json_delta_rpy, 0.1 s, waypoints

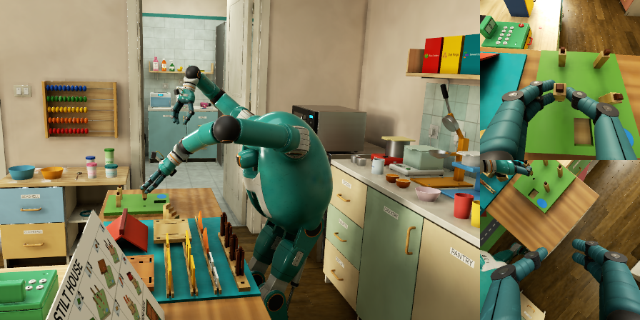R 362 -304 321, 31 21 -93, 53 -85 -2, 38, tips 0 -28 145, 12 27 147, -12 27 146. L 588 2 100, 69 -12 -71, -19 -98 -2, 12, tips 0 14 144, 12 -15 146, -12 -14 146. Base. Camera 897 1650 578, -39 -90 -21, -92 39 3

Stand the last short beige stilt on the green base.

{"right": {"position": {"x": -0.5, "y": 0.8, "z": 0.9}, "rotation": {"roll": 0.4, "pitch": -0.2, "yaw": 0.2}, "thumb": {"thumb_x": 0.0, "thumb_y": 0.7, "thumb_z": 0.0}, "index": {"index_x": 0.0, "index_y": -0.5, "index_z": 0.0}, "middle": {"middle_x": 0.0, "middle_y": -1.2, "middle_z": 0.0}}, "left": {"position": {"x": 0.4, "y": -2.3, "z": -13.0}, "rotation": {"roll": -0.1, "pitch": -0.1, "yaw": -0.2}, "grip": 0.00, "thumb": {"thumb_x": 0.0, "thumb_y": -21.1, "thumb_z": -10.7}, "index": {"index_x": 0.0, "index_y": 16.8, "index_z": -6.9}, "middle": {"middle_x": 0.0, "middle_y": 17.9, "middle_z": -7.8}}, "base": {"forward": 0.3, "left": 0.3, "turn_left": 0.0}}
